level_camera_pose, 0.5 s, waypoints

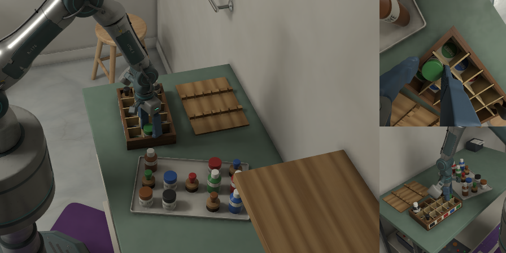R -108 1372 1338, 0 100 0, -69 0 73, 52. Base. Camera 1432, 3 72 70, 100 -4 0
R473843585500600500431500573052 B500500500

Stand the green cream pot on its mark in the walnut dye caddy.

R473840585
